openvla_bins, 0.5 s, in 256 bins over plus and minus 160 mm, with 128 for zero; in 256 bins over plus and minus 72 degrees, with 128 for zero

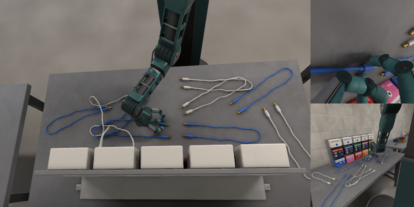R 23 96 1061, 71 34 62, 68 -9 -73, 34, tips 0 29 107, 20 12 152, -20 11 153. Base. Camera 1799, -11 -32 -94

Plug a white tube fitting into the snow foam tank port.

128 128 128 128 127 128 11 128 128 128 106 115 119 150 116 119 128 128 128
